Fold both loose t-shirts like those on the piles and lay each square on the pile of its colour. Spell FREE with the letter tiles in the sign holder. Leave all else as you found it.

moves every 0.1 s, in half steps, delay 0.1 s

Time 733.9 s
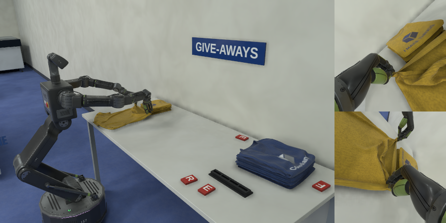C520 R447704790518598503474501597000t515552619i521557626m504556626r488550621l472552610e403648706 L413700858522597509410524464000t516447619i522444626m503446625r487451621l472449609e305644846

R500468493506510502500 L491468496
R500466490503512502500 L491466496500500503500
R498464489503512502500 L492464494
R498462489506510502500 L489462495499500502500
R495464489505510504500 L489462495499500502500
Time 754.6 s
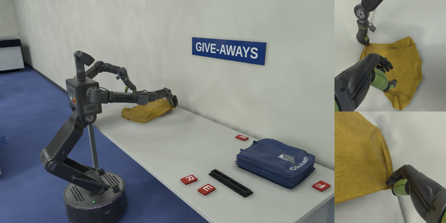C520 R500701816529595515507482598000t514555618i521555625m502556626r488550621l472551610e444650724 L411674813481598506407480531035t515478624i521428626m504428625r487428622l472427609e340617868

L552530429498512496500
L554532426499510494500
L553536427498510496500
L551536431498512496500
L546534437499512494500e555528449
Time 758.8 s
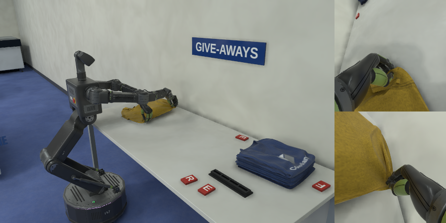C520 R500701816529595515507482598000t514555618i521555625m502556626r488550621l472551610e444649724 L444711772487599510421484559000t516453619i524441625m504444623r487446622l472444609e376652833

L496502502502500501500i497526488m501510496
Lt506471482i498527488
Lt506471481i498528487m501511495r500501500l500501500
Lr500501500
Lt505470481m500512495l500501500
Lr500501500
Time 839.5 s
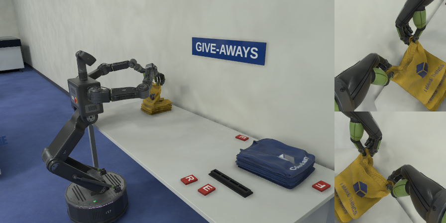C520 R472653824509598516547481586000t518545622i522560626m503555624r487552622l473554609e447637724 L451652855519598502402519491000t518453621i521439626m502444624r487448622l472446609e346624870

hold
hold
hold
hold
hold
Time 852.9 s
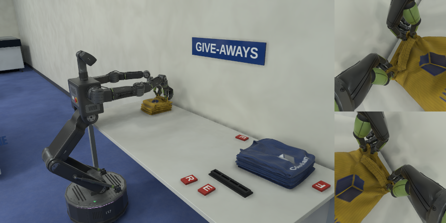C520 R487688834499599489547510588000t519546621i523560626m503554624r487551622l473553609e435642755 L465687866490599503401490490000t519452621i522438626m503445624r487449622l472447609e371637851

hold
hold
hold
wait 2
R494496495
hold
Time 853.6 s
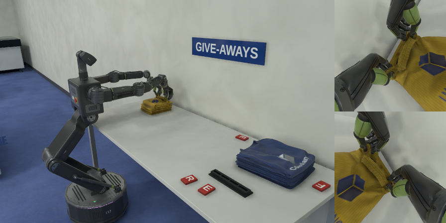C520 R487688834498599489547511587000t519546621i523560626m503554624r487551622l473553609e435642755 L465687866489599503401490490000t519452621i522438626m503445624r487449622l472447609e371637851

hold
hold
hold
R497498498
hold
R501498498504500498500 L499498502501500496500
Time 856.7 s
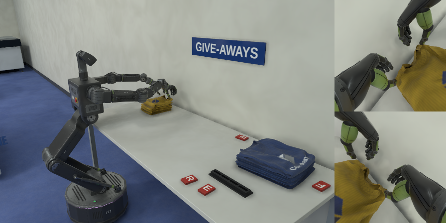C520 R497682842519595524550469581030t514524624i521570625m504570625r487570622l473572609e441650742 L476682872530595508406531485031t515476625i521430625m504430625r487430622l472428609e363642860

R494466495 L495466496e500478497
R495468496t500499500e502478501 L495468496
R497480498 L495480496
hold
hold
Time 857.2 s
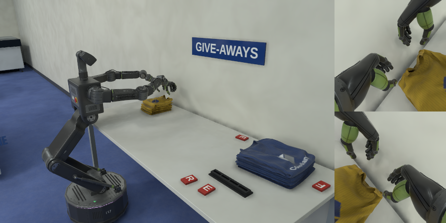C520 R496676841519595524549469581032t515523624i521570625m504570625r488571622l473572609e442646741 L475675871530595508406531485032t515476624i521430625m504430625r487430622l472428609e362637861

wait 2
R497496498
L500496497
R498496499
R498496499
hold
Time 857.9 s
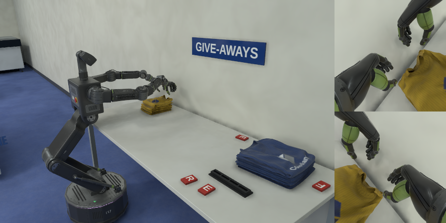C520 R496676841519595524549469581032t515523624i521570625m504570625r488571622l473572609e442646742 L476675871530595508406531485032t515476624i522430625m504430625r487430622l472428609e362637860

L497498498
hold
R494494495500494500500t500499500i500501500m500501500r500501500l500501500 L491494498499502502500t500501500i500499500m500499500r500499500l500498500
R484490491503482500500 L478486499499508504500
R475488487506476499500t500498500i500502500m500502500r500502500l500502500 L467476501497512508500t500502500i499498500m500498500r500498500l500498500
R467484484507472500500 L460470500497512508500
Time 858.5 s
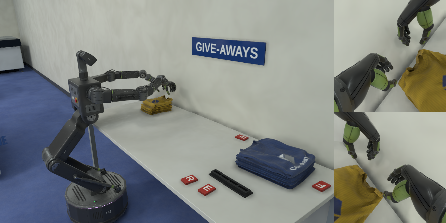C520 R495675841518595526544469584033t515523624i521571625m504571625r488571622l472573609e442646740 L474674871528596507405529488033t515477624i522429625m504429625r487429622l472426609e361636862

R465482484506472502500t500498500i500502500m500502500r500502500l500502500 L454470498498512509500t500502500i500498500m500498500r500498500l501498500
R462482484504472501500 L453468500497512510500
R461486486504472501500t500498500i500502500m500502500r500502500l500502500 L454470501497512510500t500502500i500498500m500498500r500498500l500498500
R462490484504472501500 L456472502496514509500
R459494485504474501500t500497500i500503500m500503500r500502500l500503500 L456474505498514509500
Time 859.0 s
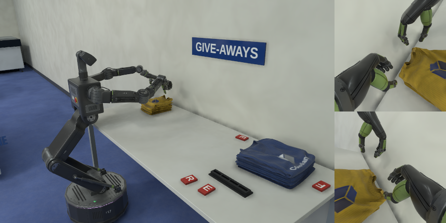C520 R486671838509593534522464591038t515520624i521573625m504573625r488574622l472576609e445650732 L462667872521598502402521498038t515479624i521427625m504426625r487426622l473424609e354633867

R456500485504474501500i500502500m500502500 L458474506500512507500
R454506488504474501500t500497500i500503500m500503500r500503500l500503500 L458478506501510508500
R451510489504476501500 L458478509501510508500
R447512491504476501500t500497500i500503500m500503500r500503500l500503500 L458478509501512508500
R444514491504476501500 L458480509501512508500
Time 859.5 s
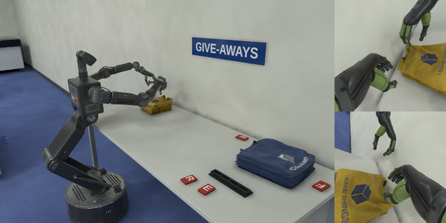C520 R474672835500592540500460592045t515517624i521577625m504577625r488578622l472580609e445656728 L451661874514599500401514509040t515480624i521426625m504426625r487425622l472423609e347631871

R444516491506476502500t500496500i500503500m500503500r500503500l500503500e497522490 L460480510501512508500
R446516493506476502500 L462480512501512508500
R450516493504474501500t501497500i500503500m500503500r500504500l500503500 L464482508501512508500
R455514494504474501500 L468484509501512508500
R461512496504476501500t500497500i500503500m500503500r500503500l500503500 L474486508501512508500
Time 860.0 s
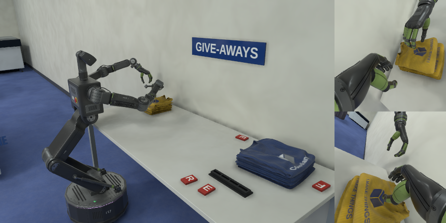C520 R459676833490590543479456587054t515512624i521581625m504581625r488582622l472584609e444662725 L441656877506600500402506520040t515480624i521426625m504426625r487425622l472423609e343629873

R471510496504476501500 L479488505501512508500
R481506496504480501500t500498500 L486492499501508506500
R490502497 L493496500
R497498498500498500500
hold
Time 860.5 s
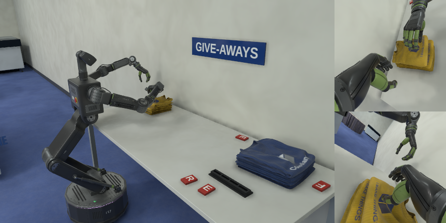C520 R452679833481588544464453581059t515510624i521584625m504584625r488584622l472587609e442665727 L436654878500600500404500528040t515480624i521426625m504426625r487425622l472423609e343627873

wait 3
R501500498 L500498497
L501498498
hold
hold
L497498498
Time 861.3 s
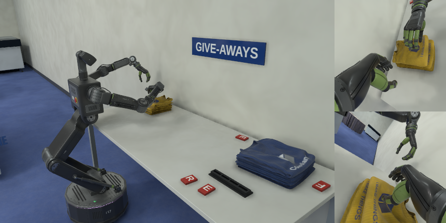C520 R452679833481588543465453581060t515509624i521584625m504584625r488584622l472587609e442665728 L436654878500600500404500528040t515480624i521426625m504426625r487425622l472423609e343627872

Ri500501500
Rt516509501i501510499m500504501r500501500
Rt542529495i502529494m500517502r499512500l499503499
Rt552552478i504542485m500544495r498527498l496510497
Rt535567461i505545474m501559479r496541488l491525487
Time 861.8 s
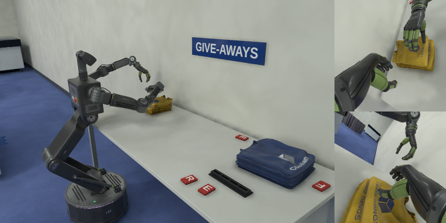C520 R452679833481588543465453581059t547527623i523606622m504597627r487593622l471589609e442665728 L436654878500600500404500528040t515480624i521426625m504426625r487425622l472423609e343627872

Rt498567455i503524484m501540481r496544477l490530479
Rt483544469i501510491r497525484l493521483
Rt485518488i500505494m500509491r499511491
Rt492504500r499506495l499504495
R498500499
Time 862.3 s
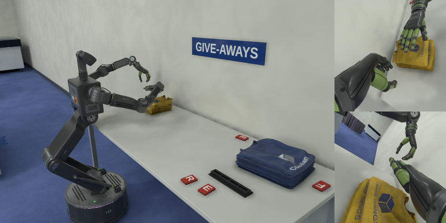C520 R452679833481588543465453581028t558603574i526641599m504651604r483640602l461621588e442665728 L436654878500600500404500528040t515480624i521426625m504426625r487425622l472423609e343627872

R498512499502498501500r500503497
R497528500503494502500t499501499
R496540502503494502500t501500499
R496546502504494501500t501500499r500500499
R496552502504494501500t500500499
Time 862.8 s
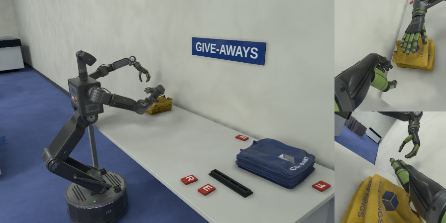C520 R452686833478587544462451579030t556604575i526643597m504654602r483644599l460623585e441668729 L436654878500600500404500528040t515480624i521426625m504426625r487425622l472423609e343627872

R496554502503496502500r500499500
R496554502503496502500r500503496
R497552500504494501500
R497546500504494501500e488512516
R498538499503496502500e491506516
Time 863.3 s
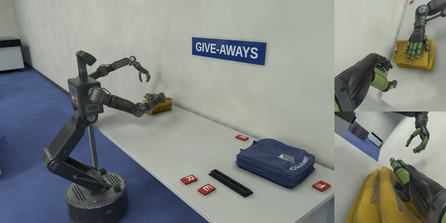C520 R451701834475585546459447574030t556604574i526643597m504654602r483642602l460623585e436675732 L436654878500600500404500528040t515480624i521426625m504426625r487425622l472423609e343627872

R498532499
R498528499
R500524497
R500522497
R498522499
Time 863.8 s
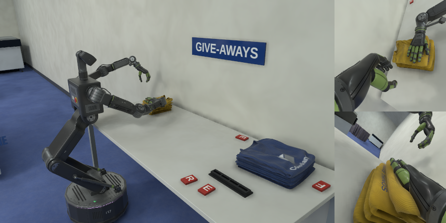C520 R451709834473584547459446573030t556604574i526643597m504654602r483642601l460623585e434678735 L436654878500600500404500528040t515480624i521426625m504426625r487425622l472423609e343627872

R498520499
R500516497t500500501
R498512496r499503496
Rt499500501r500500499
R498510499r499504494
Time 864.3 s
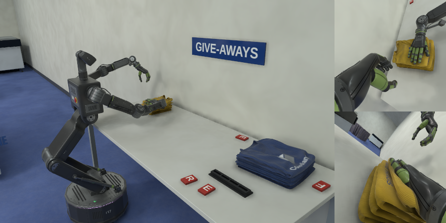C520 R451712834473584547459446573030t556604575i526643597m504654602r483642601l460623585e433679736 L436654878501600500404501528040t515480624i521426625m504426625r487425622l472423609e343627872

Rr500501497
Rr499505492
Rt499501500r500501496
Rr499502495
R497504498r500502495
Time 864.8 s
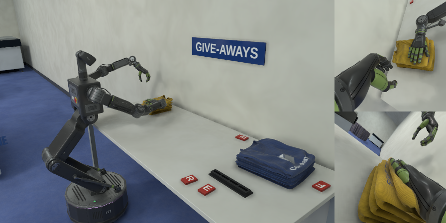C520 R451713834474585546458447574029t556604575i526643597m504654602r482644598l460623585e433678736 L436654878500600500404500528040t515480624i521426625m504426625r487425622l472423609e343627872

R497500498t501500500r500501500
R497498498t501500500
R497494498r500498503
R495496496t499501500r500499501
R491498496t501500500
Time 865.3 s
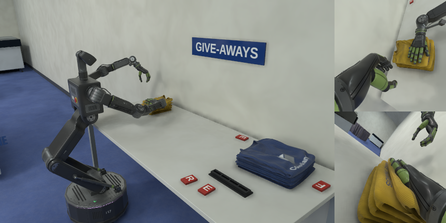C520 R451712834473584546458447574029t556604574i526643597m504654602r482645597l460623585e433679736 L436654878500600500404500528040t515480624i521426625m504426625r487425622l472423609e343627872

R488498493
R488498493
R488498496t499500500
R488498496
R489498495
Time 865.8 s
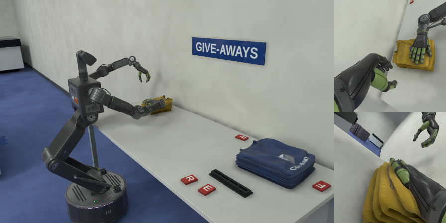C520 R448712834473584546459446573029t556604574i526643597m504654602r482645597l460623585e433680733 L436654878500600500404500528040t515480624i521426625m504426625r487425622l472423609e343627872

R489498495
R489498495
R489498495
R492500497
hold
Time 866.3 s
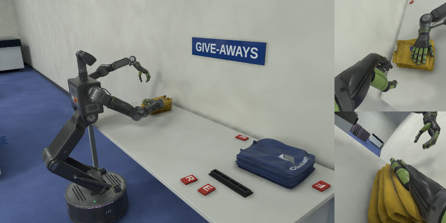C520 R446712833473584546459446574029t555604574i526643597m504654602r482645597l460623585e433682731 L436654878500600500404500528040t515480624i521426625m504426625r487425622l472423609e343627872

Rt501500500
hold
hold
hold
hold
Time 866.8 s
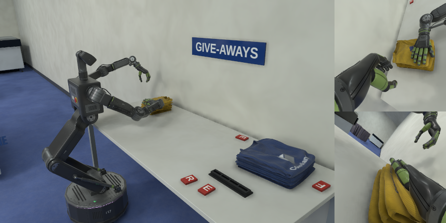C520 R446712833473584546459446573029t556604574i526643597m504654602r482645597l460623585e433682731 L436654878500600500404500528040t515480624i521426625m504426625r487425622l472423609e343627872

hold
hold
hold
hold
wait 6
R497480498
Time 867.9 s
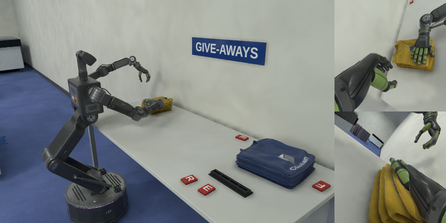C520 R446712833473584547459446573029t556604574i526643597m504654602r482645597l460623585e433682731 L436654878500600500404500528040t515480624i521426625m504426625r487425622l472423609e343627872

R497460498
R500446497503500500500e518478493
R501442496
R502440491497506498500
R501442486494514498500
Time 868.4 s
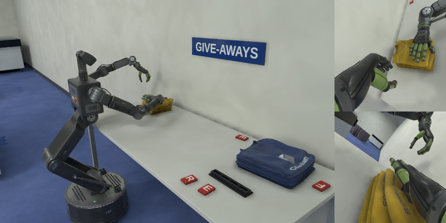C520 R446701832473584547459446573029t556604574i526643597m504654602r482645597l460623585e436678728 L436654878500600500404500528040t515480624i521426625m504426625r487425622l472423609e343627872

R503440475494516498500
R506440465491516498500
R509438457491516498500
R510438453492516497500
R511442448492516497500
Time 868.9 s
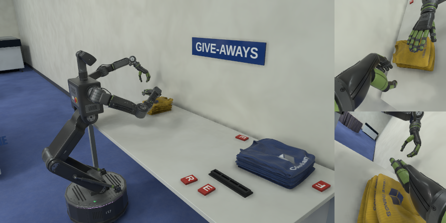C520 R448685824483588544470453583029t556604574i526643597m504654602r482645597l460623585e441672717 L436654878500600500404500528040t515480624i521426625m504426625r487425622l472423609e343627872

R511446448492514497500
R510450453492514497500
R509456457491516498500e510462460
R508464466491516498500
R505472474494514498500
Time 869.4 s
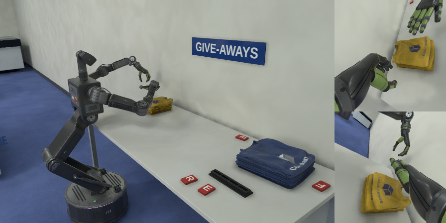C520 R452672812491592539481460590029t556604574i526643597m504654602r482645597l460623585e445662704 L436654878500600500404500528040t515480624i521426625m504426625r487425622l472423609e343627872

R501484486496508499500
R499492494498504499500
hold
hold
hold
Rt510494503i499496506m500498503r500500501
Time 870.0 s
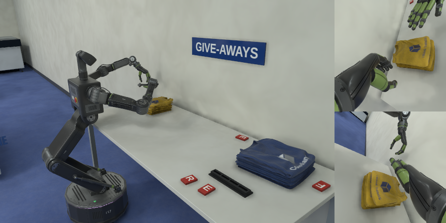C520 R453670809494593537486463592029t556604574i526643597m504654602r482645597l460623585e445659701 L436654878500600500404500528040t515480624i521426625m504426625r487425622l472423609e343627872

Rt522471518i498487514m500487512r501495506l501499502
Rt515442536i496471523m500470520r503485513l503497504
Rt484419545i496471520m500464518r504473519l507491510
Rt440413530i497479512m500469510r503477514l509485514
Rt445442512i499489505r502483509l507488510
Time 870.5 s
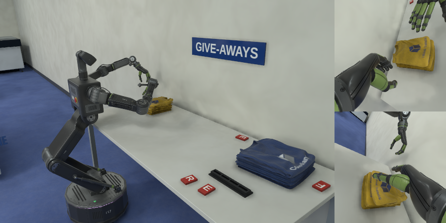C520 R453670809494593537486463592069t564532619i522613621m505618624r486623615l466617592e445659701 L436654878500600500404500528040t515480624i521426625m504426625r487425622l472423609e343627872

Rt469470499r501487505
Rt488490497r501492503l502496503
Rt495499500i500497501m499497500r501493501l501497502 L497500498t500501500
R498502499503506500500l501496502 L496504492499496494500
R497504498506512499500t499504501i500496501m500495500r500496500l501496502 L492510484498492489500i500499500m500499500r501499500l500499500
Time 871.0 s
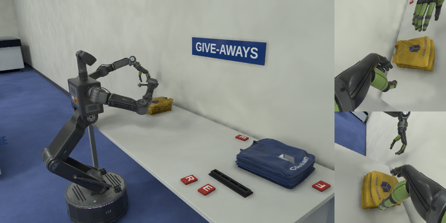C520 R453670809495593537487462592096t515489623i521604625m504605626r488605622l471604602e445659701 L436655878501600500404501527040t514481624i521426625m504426625r487425622l472423609e343627872

R494506498507514500500t500508502i500494502m500498500 L488514476498490486500e453514520
R496504499507514500500t500504500i500496500m500497499r500496500 L486516472496490485500t501501500r500499500
R496506499506516499500t500507502i500497501m500499500l500498502 L485518469496490485500
R496508499506516499500t500515502i499493501m500497500r500495500l500496502 L486520468498490486500t500501500i500499500m500499500r500499500l500499500
R496510499507514500500t500501499i500503498m500495500r500497500l500500501 L488522466498490486500t500501500
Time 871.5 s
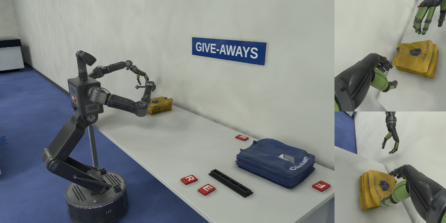C520 R452672809501590543499457590086t515498626i521597627m504601625r488600621l472600604e444661696 L434660871514599499403514518042t515482624i521425625m504425625r487424622l472422609e332631877

R497510498507514500500i500502498r500496500l500497502 L487524463496490485500t500501500i500499500r500499500l500499500
R497510498507516500500t500495498i500501499m500495500l500499500 L487526461496492485500
R494510498508516499500t500502499i500496499m500495500r500496500l500496502 L487526461498492486500t500501500i500499500m500499500r500499500l500499500
R494512501507514498500t500503500i500495500l500499501 L488528462498490486500
R494512501506514499500t500504500i500496500m500495500r500495500l501494503e494514495 L491528461498490486500t500501500
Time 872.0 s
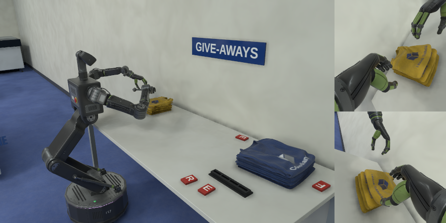C520 R452675810507587548512451586077t515501624i521594625m504593625r488594621l472597606e442664693 L431667862527596499404527509044t515483624i521423625m504423625r488423622l472421609e322636880

R494514501507514500500t500506500i500497500m500498500l501495502e492518497 L494530461498490486500
R494516501507516500500t500516500i500492501m500496500r500495500l500495502e490526500 L496532462496490485500t500501500i500499500m500499500r500499500l500499500
R494518505507520498500t500504500i500498500m500498500 L499534457499488482500t500501500
R495520511508526496500t500514499i500491500m500493500r500496500l500496501 L504536451501486478500t500502500i500498500m500499500r500498500l500498500
R494526515508528496500t500497500i500498499m500496500l500497500 L507540446501484476500i500499500
